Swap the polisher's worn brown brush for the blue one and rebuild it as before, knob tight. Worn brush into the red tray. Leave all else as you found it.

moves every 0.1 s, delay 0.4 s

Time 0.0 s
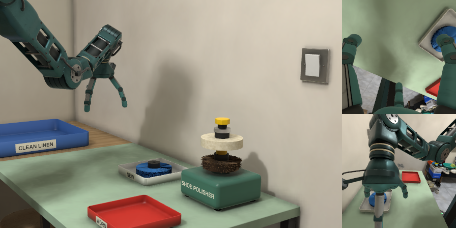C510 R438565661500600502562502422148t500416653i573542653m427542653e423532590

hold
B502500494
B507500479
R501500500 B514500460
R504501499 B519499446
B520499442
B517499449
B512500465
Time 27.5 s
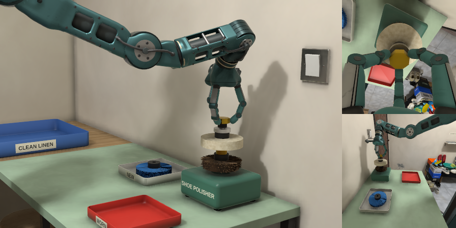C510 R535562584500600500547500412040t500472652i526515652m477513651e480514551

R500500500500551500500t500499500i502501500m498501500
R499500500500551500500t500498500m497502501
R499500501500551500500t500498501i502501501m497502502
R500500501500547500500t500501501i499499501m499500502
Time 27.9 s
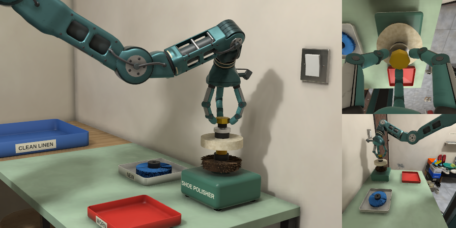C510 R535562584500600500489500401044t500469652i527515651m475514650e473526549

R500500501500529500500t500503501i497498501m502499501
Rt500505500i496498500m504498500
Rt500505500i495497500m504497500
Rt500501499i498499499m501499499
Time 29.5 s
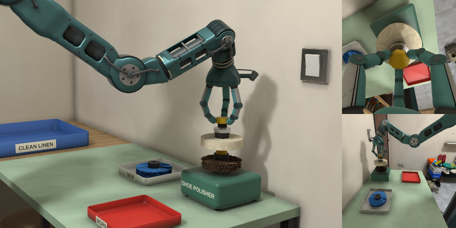C510 R535562584500600499489499401035t500474652i523513652m479512651e473526549

Rt500499500i501500500m499500500
R499499501500498500500t500499500
R499500501500503500500t500498500i501501500m499501500
R500500501500519500500t500497500i501501500m499501500
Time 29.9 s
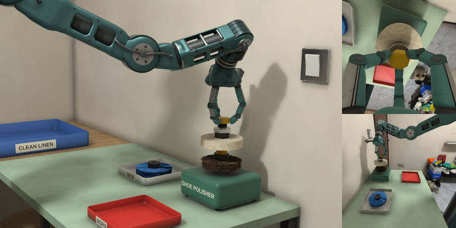C510 R535562584500600500546500411036t500474652i523514652m479512651e480514551

R501501500500537500500t500496500i503502499m496502500
R500501500500547500500t500496500m495503500
R499500500500550500500t500497500i503502500m495503500
R499500500499551500500
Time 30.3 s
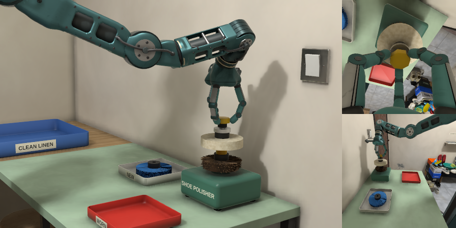C510 R535562584500600500539500408041t500471652i526515653m476514652e479516550

R500500500499551500500t500499500
R500500501500550499500
R500500501500547499500t500502500i498499500m501499501
R499500501500529500500t500504500i496498500m506496501
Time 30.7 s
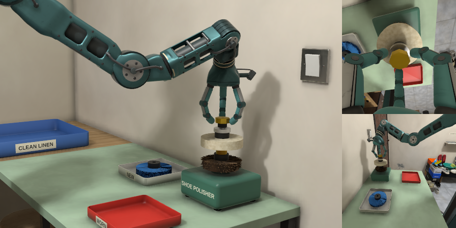C510 R535562584499600500470500405050t500467652i529517652m471517652e471528549

R499500500500511500500t500504500m505497500
Rt500504500i496498500m505497500
R500500499500497500500t500504500i496498500m504498500
R500500500500481500500t500504499i495497498m505497498
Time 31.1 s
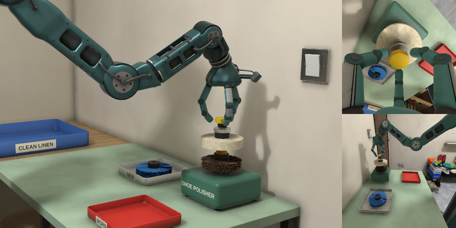C510 R535562584500600500421500439048t500469652i528516652m472516653e466533552

R500500500500462500500t500514494i482490491m518490491
R500500500500451500500t500518492i478487488m521488488
R500500500500449500500
R500499500500449500500t500519491i475486486m523487487
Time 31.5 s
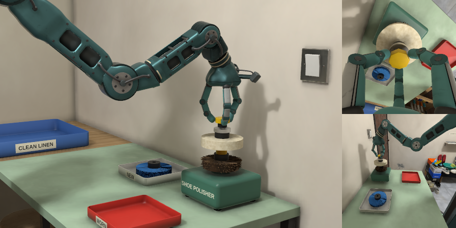C510 R535562584500600500426500432039t500472652i525514652m477513652e466533552

R500499500500449500500t500522489i472484483m526485484
R500499501500450500500t500524489i470483482m527484483
R500499501500456500500t500518492i477486488m521488488
R500499501501473501500t500506498i492495497m508496497
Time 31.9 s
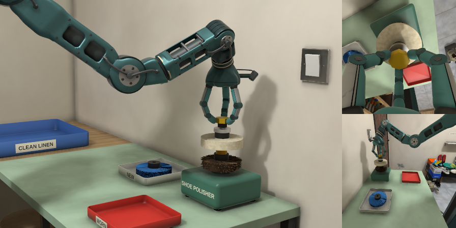C510 R535562584500600499488500401035t500473651i523513651m479512651e473526549

R500499502500489500500t500499500i501500500m499500500
Rt500498500
R500499502500503500500t500498500i501501500m499501500
R500500501500519500500t500498500i501501500m499501500
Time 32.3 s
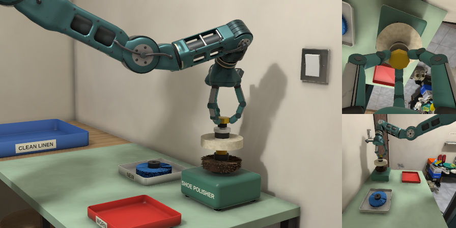C510 R535562583500600500546500411035t500474651i524514651m479512651e480514550

R500501500499537500500t500497500i502501500m498501500
R500501499499547500500t500498500m499500499
R500500500500550500500m498501500
R499500500500551499500t500498500i501501500m497502500
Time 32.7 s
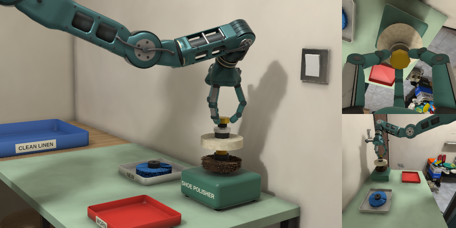C510 R535562584500600500539500408041t500471651i526515652m476514652e479515550

R499500500500551499500t500498501m496502501
R499500501500551500500t500498501i501501501
R500500501500547500500t500501501i499499501m501499501
R500500501500529499500t500504500i496498500m503498500
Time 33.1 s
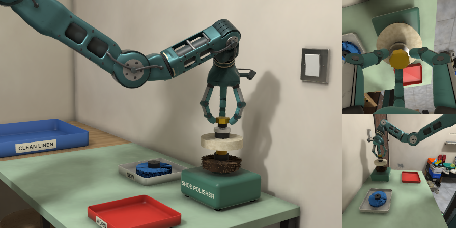C510 R535562584500600499471499404045t500469652i528516652m474515651e471528550

R500500500500511500500t500505500i495497500m504498500
Rt500505500i495497500m504498500
Rt500502500i499500500m501499500
Rt500509496i487493494m512493495
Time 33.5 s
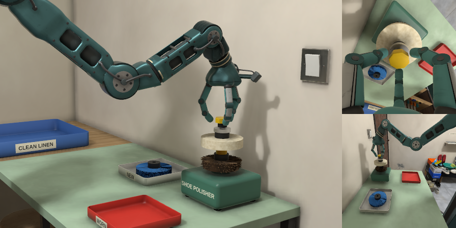C510 R535562584500600500421500439046t500469653i527516653m473515652e466533552

Rt500517492i478487488m521488489
R500500500500496500500t500511495i485491493m512493494
R499499500500480500500t500512495i484490492m513492494
R499499500500462500500t500515494i480488490m517490492
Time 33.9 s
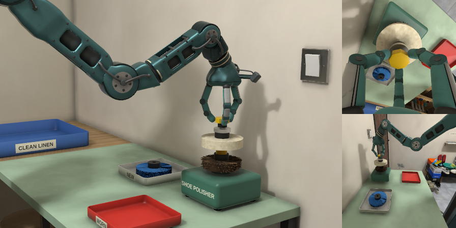C510 R535562584500600500420500440038t500473652i524514652m477513652e466533552

R500499500500452500500t500519492i476486487m521488489
R500499500501450500500t500521490i473484484m524486486
R500499500501449500500t500523489i471483482m526485484
R500499500500449500500
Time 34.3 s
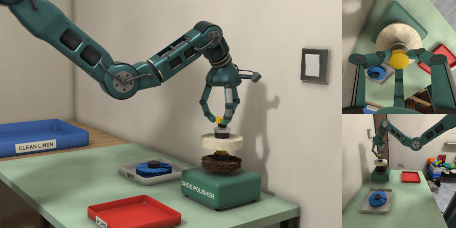C510 R535562584500600499439499421035t500474651i523513652m479512651e468532551

R500499501500451500500t500522490i472483483m525486485
R500499501501456500500t500517493i478487489m519489490
R500499501501472500500t500506498i492495497m507496497
Rt500499500i501500500m499500500
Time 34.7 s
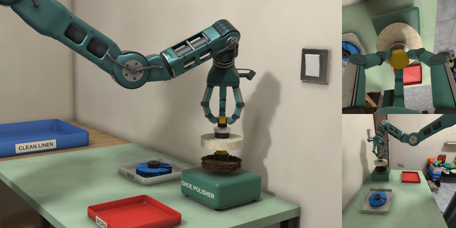C510 R535562584500600499507499400034t500474651i523513652m479512651e475523549

Rt500499500
R500500501500503500500t500498500i501501500m499501500
R500500501499519500500t500498500i501501500m499501500
R500500500499536500500t500497500i502501500m498501500
